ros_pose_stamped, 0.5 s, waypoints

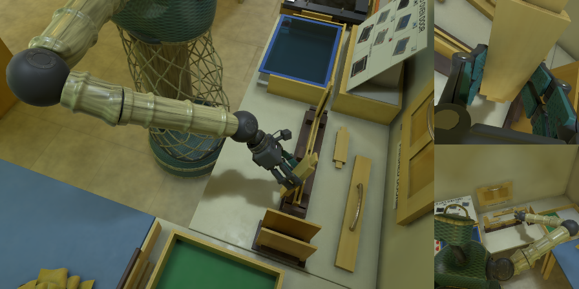R 822 -245 174, 70 27 -66, 56 -78 28, 54. Camera 952 -695 1003, -37 38 -85, 71 70 0
pose: {position: {x: 0.8224, y: -0.2452, z: 0.1736}, orientation: {x: 0.849, y: 0.334, z: 0.410, w: 0.004}}
gripper: {position: 0.0544}

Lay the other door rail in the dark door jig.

pose: {position: {x: 0.8508, y: -0.2445, z: 0.1830}, orientation: {x: 0.818, y: 0.184, z: 0.533, w: -0.114}}
gripper: {position: 0.0446}
